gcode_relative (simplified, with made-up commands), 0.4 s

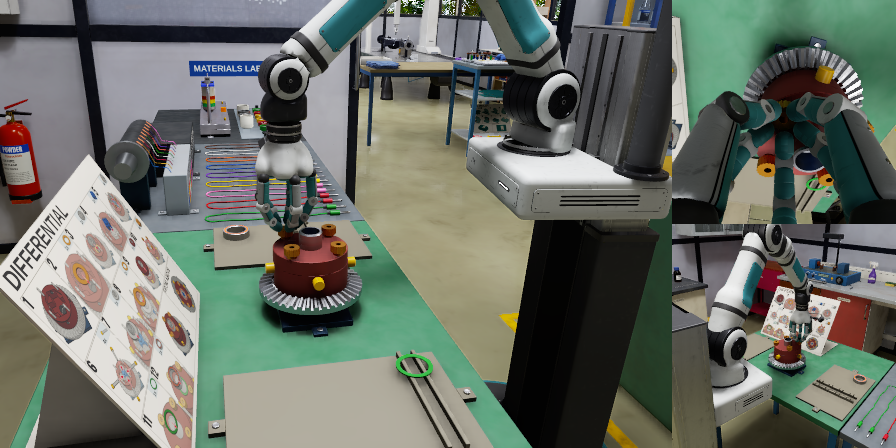R 577 164 151, 0 0 -100, -85 52 0, 19, tips 0 -18 147, 16 -5 146, 10 14 147, -10 14 147, -17 -5 147. Base. Camera 565 1079 513, -8 -92 -37, -100 8 2

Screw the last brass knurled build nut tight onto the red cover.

G91 G1 X-0.3 Y-0.7 Z-2.5 A-0.1 B0.3 C36.1 S18.3
